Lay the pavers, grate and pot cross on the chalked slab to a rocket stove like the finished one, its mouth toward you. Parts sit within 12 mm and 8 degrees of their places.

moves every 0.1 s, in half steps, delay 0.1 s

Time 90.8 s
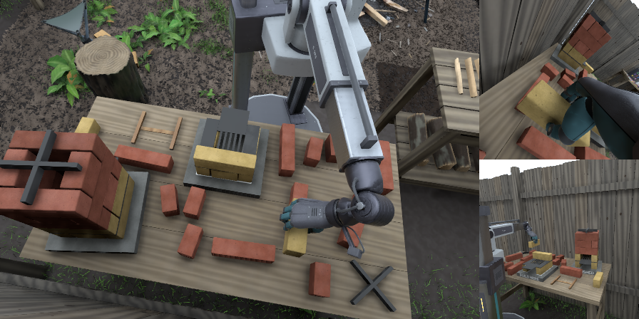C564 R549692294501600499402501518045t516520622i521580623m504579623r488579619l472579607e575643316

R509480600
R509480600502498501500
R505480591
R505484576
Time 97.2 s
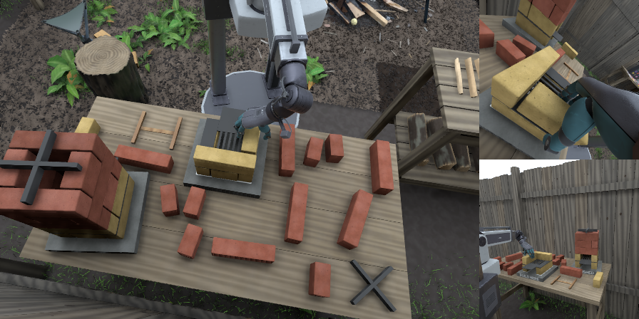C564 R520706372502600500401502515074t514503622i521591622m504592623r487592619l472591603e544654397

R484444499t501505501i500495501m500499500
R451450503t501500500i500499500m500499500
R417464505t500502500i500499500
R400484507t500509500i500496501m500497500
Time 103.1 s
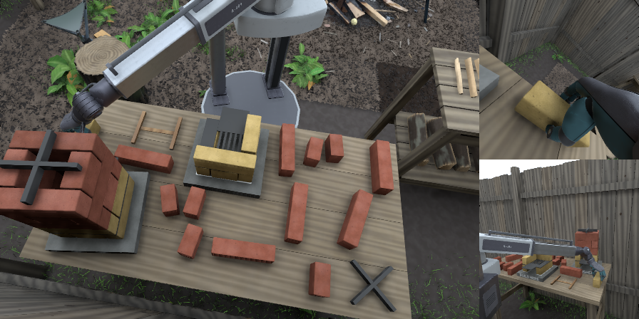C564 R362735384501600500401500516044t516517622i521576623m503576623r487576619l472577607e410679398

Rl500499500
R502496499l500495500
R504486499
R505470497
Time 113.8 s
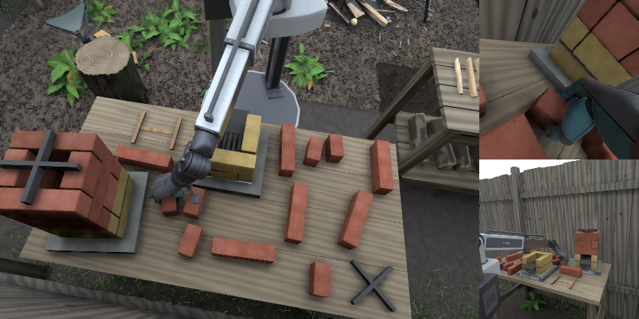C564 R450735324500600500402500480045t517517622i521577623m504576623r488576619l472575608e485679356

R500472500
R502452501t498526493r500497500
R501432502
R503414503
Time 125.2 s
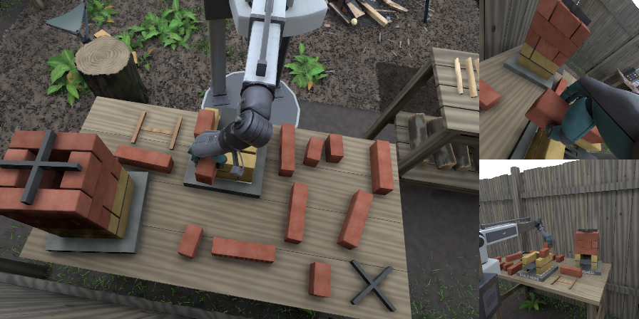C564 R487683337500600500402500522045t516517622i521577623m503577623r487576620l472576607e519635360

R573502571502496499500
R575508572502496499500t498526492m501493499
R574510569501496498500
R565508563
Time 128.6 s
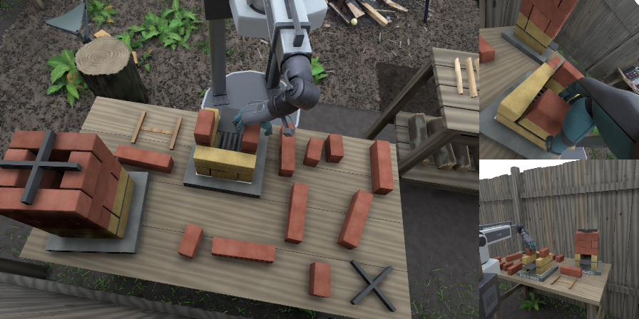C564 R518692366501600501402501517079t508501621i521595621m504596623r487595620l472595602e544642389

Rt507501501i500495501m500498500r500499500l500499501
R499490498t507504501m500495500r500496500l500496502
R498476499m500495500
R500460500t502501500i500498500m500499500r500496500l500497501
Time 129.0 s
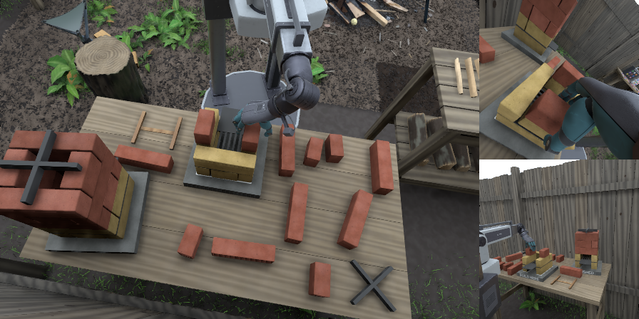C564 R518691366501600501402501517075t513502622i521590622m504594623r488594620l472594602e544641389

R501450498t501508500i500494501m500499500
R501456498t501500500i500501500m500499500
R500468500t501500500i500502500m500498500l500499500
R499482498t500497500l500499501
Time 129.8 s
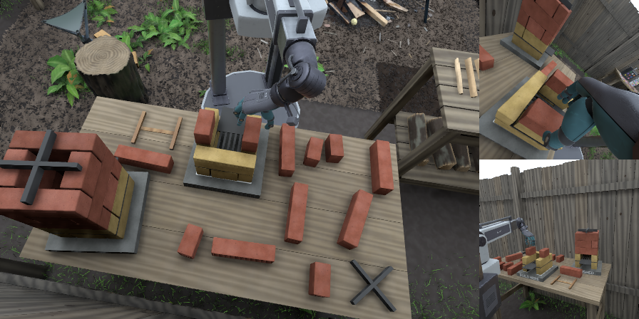C564 R518679366501600501402501517069t515505622i521590623m504590623r488590620l472589604e544631389

B503504500
B508512500
B513522500
B518530500
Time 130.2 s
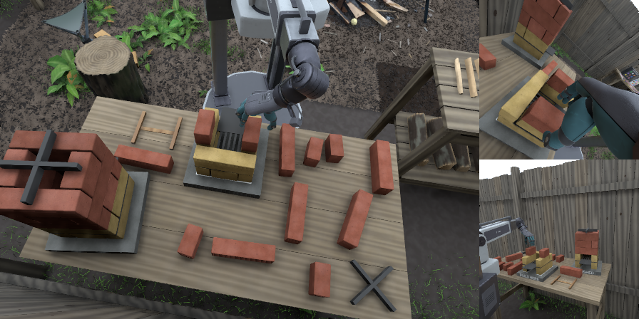C564 R522679365502600501402501517070t515505622i521590623m504590623r488590620l472590604e546631388

B523537500
R502500499 B527543500
B530549500
B533552500
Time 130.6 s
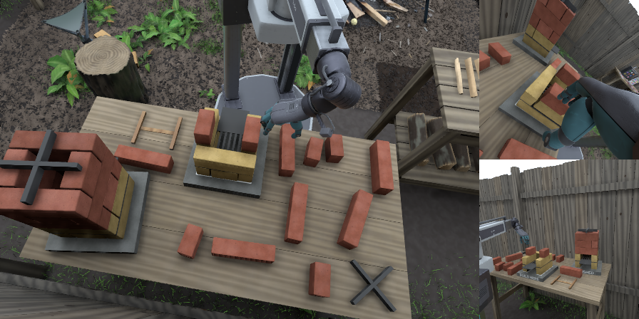C564 R541679357501600501402501517070t515505622i521590623m504590623r488590620l472590604e564631381

B534554500
B534555500
B535556499
B535555499
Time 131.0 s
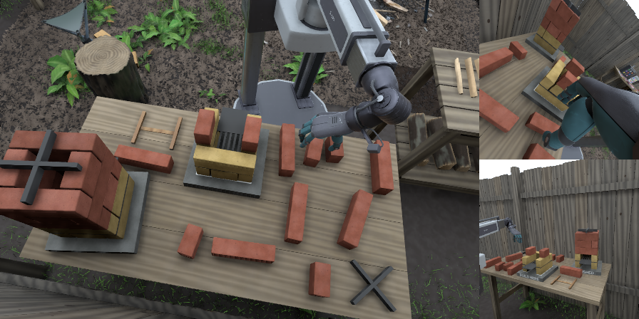C564 R568679347501600501402501517070t515505622i521590623m504590623r488590620l472590604e590631372

B531551500
B529547500
B526541500
B521534500
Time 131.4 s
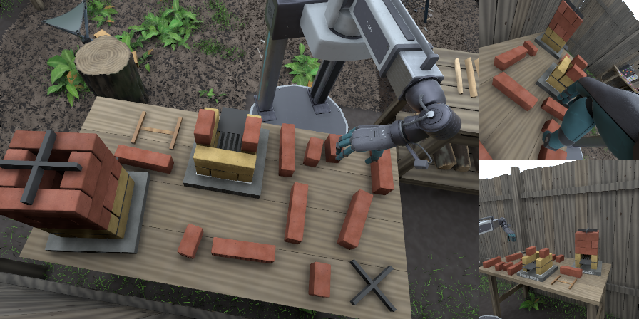C564 R592679338501600501402501517070t515505622i521590623m504590623r488590620l472590604e615631362

B517527500
B512519500
B506510500
hold
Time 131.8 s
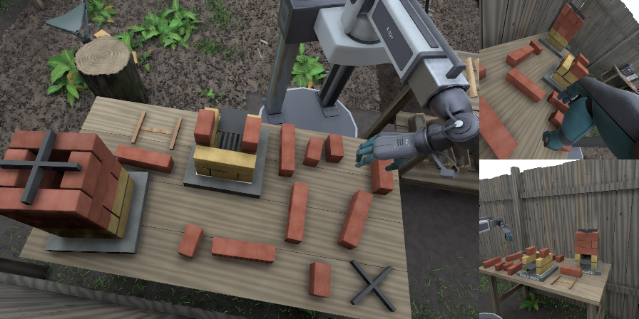C564 R604679333501600501402501517070t515505622i521590623m504590623r488590620l472590604e629631357

hold
hold
hold
hold
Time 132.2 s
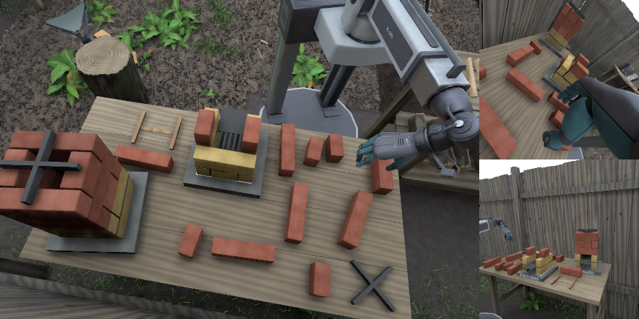C564 R604679333501600501402501517070t515505622i521590623m504590623r488590620l472590604e630631356

hold
hold
R490506493
R477514487
R462522481
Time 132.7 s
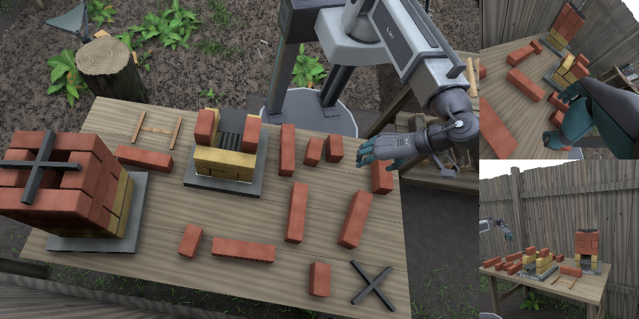C564 R603679333501600501402501517070t515505622i521590623m504590623r488590620l472590604e629632356

R451528475
R434536469499502502500
R424542461
R420546460498502501500
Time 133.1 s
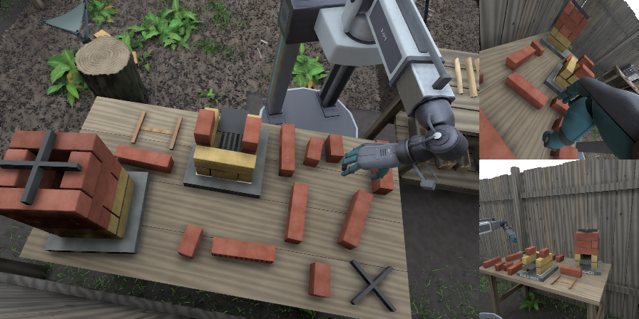C564 R592686328501600501402501518070t515505622i521590623m504590623r488590620l472590604e620637351

R420548460
R422550461
R426558462499502502500
R433566466
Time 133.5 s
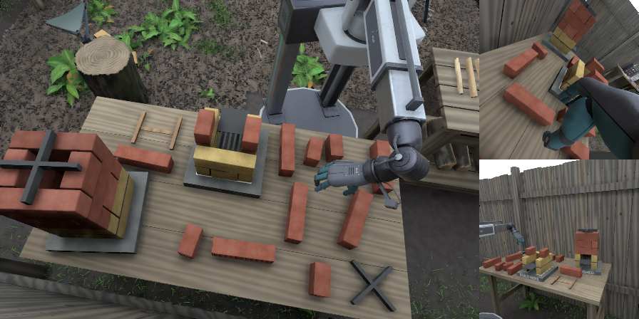C564 R575696319501600501402501519070t515505622i521590623m504590623r488590620l472590604e605646342

R442572471
R458574480
R474568488
R489554495
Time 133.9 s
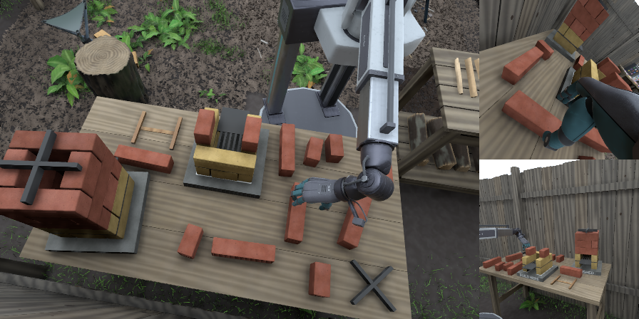C564 R562712313501600501402500520070t515505622i521590623m504590623r488590620l472590604e595659335

R497538497
R501520498
hold
R500500500
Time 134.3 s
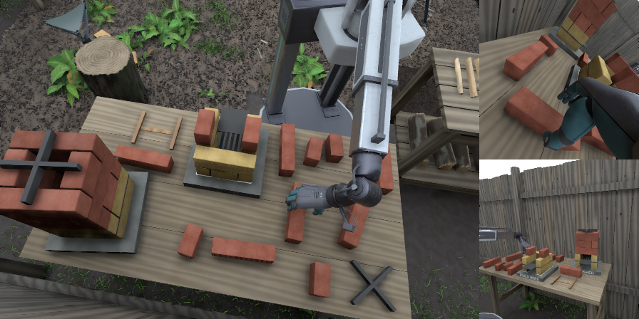C564 R560721312500600500402500520070t515505622i521590623m504590623r488590620l472590604e593667334

hold
R500504500t500502500i500498500m500498500r500499500l500499501
R498522501t500505500i500495500m500495500r500496500l500496501
R494542505i500494500r500496500
R494548505498500501500i500494500m500495500r500496500l500497501
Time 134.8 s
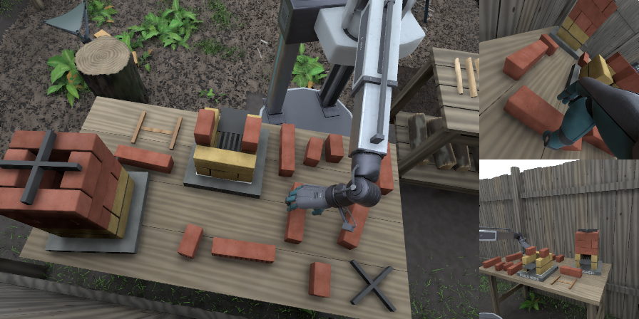C564 R560723313500600500402500520066t515507622i521587623m504588623r488589620l472589604e593669335

R498544501t500502500i500493500m500495500r500496500l500501500
R500534500500500500500t500502500i500493500m500495500r500496500l500501500
R500526500t500502500i500494500m500495500r500496500l500497501
R500516500t500503500i500499500m500495500r500495500
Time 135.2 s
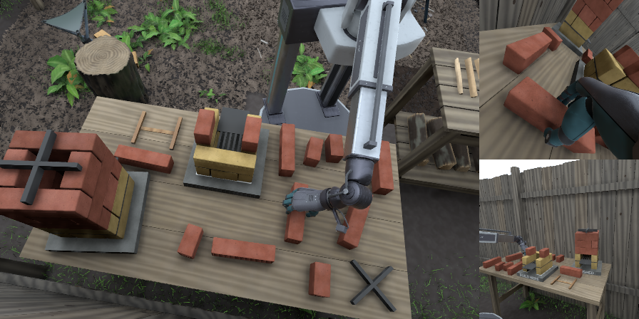C564 R559733313500600499402500520054t515511622i521579623m504581623r488584620l472588605e593677335

R501510498t500504500i500501500m500495500r500495500l500496501
Rt500504500m500495500r500495500l500495501
Rt500504500m499500500r500495500
Rt500499499m500499499r500494500
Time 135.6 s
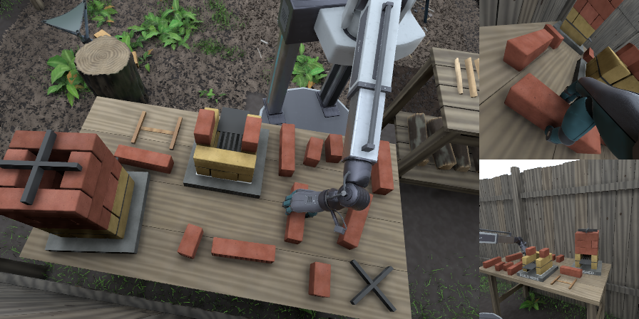C564 R559735313500600500402500520049t515515622i521579623m504577623r488578620l473582606e593679335

Rt500512498i500493500m500495499r500498500l500496501
Rt502525494i500486499m500490498r500496499l500494501
Rt503534489i500481497m500488497r500494499
Rl500498500
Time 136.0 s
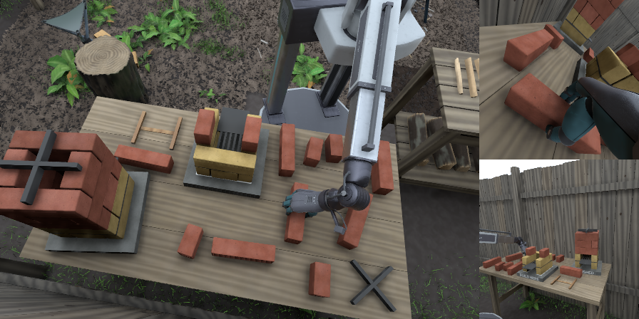C564 R559735313500600500402500520045t515517622i521576623m504577623r487577620l472577607e593679335

Rt503534489i499480497m501486497l500494501
Ri499481497
Rt503534488
R502498499t503535488m500487497l501498500
R502488499
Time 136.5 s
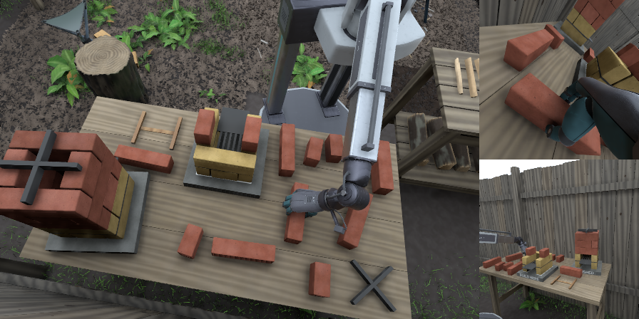C564 R559735313500600500402500519044t516517622i521576623m504576623r487576620l472575608e592679336

R501472498
R500446500
R496424505500498500500
R492398512500494500500t500535487r501495499
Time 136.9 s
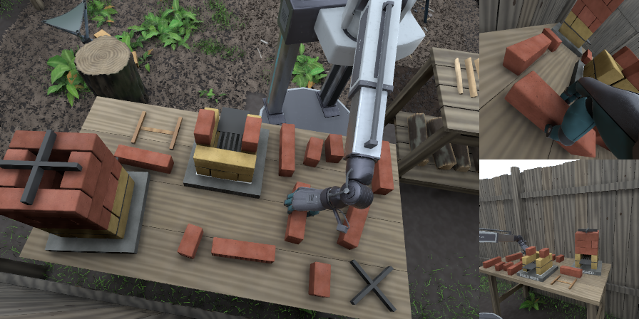C564 R559728313500600500402500520044t517517622i520576623m504575623r487575620l473575608e593675336

R488386519500490500500
R483390529500484500500
R478394533500480500500
R472396540502478501500
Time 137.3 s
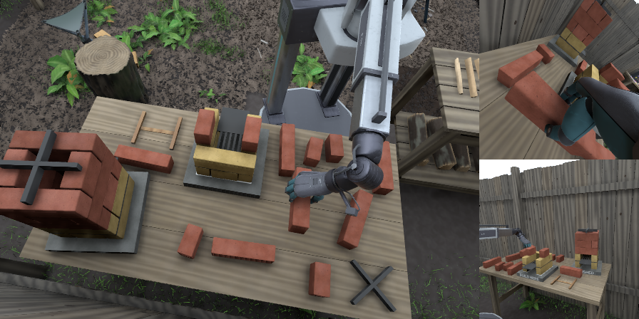C564 R556706318500600499400500510044t517517622i520576623m504575623r488575620l473575608e591656342

R470402546502474501500
R467408551500470500500t499535487l499500500
R464412552500470500500
R463414556500468500500
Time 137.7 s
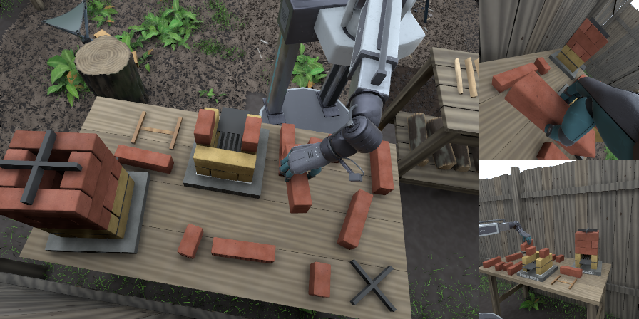C564 R549686329500600500401500489044t517517622i520576623m504575624r488575620l472575608e585639357

R462418560500466500500
R459422561500464500500
R459426561502464501500
R459428561501464502500t499535487l501499500
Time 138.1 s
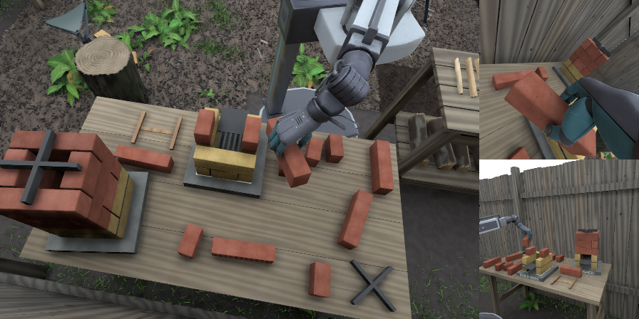C564 R540669342501600500407501463044t516517622i520576623m504575624r488575620l472575608e576625376

R459430561500464500500
R459434563500464500500
R459438563502464501500
R459444561502464501500
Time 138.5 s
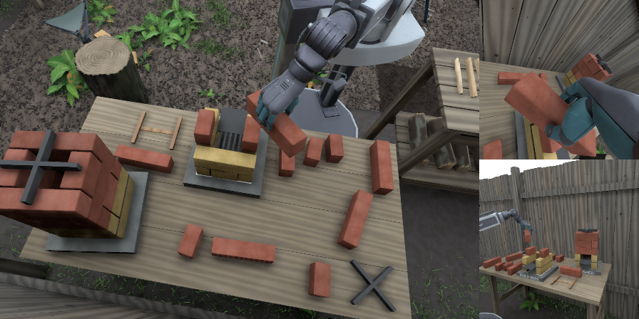C564 R530656356501600499421500439044t516517622i520576623m504575624r488575620l473575608e566614394

R460448559500464500500
R459456561500464500500
R459464561502464501500
R459476561502464501500t499535488l499500500
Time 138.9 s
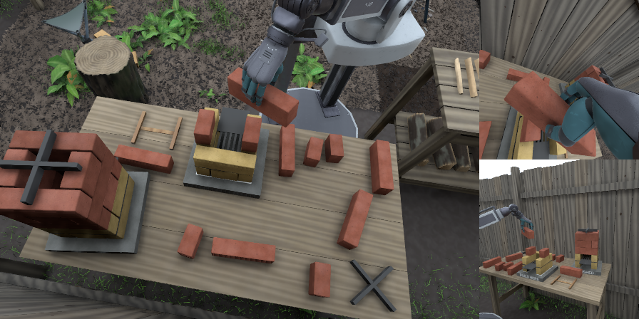C564 R521646371501600499441500419044t516516622i520576623m504575624r488575620l473575608e554607409

R459490561502464501500
R459514561502464501500
R463538556502466501500m501488496r500495499l500497500
R468562547499470502500
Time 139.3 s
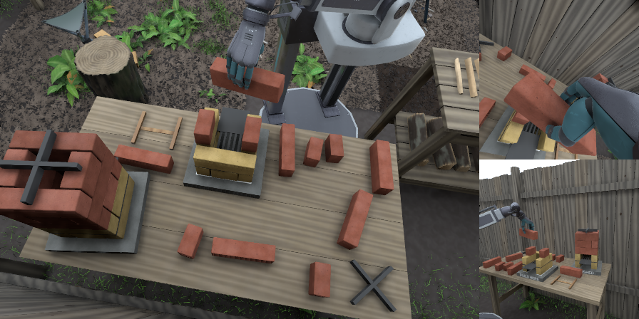C564 R511649385501600500466500406044t515516622i520576623m504576624r488575620l472576607e540606422

R477578537499476502500
R484590527502484501500l500497500
R491592516502490501500
R495584509
